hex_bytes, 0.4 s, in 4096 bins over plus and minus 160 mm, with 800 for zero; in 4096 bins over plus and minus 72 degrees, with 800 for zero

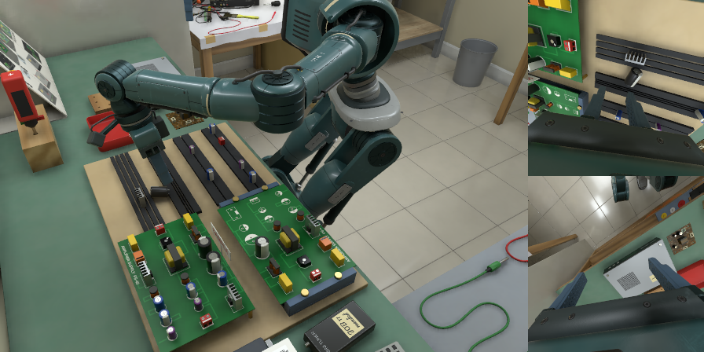R -219 437 1245, 0 100 0, 15 0 -99, 110. L -208 566 654, 27 96 -12, -43 23 87, 37. Base. Camera 656, 0 66 75, 100 0 0

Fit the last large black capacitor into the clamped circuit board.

8008008008008008000008E79138E98BC797883A9E800800800
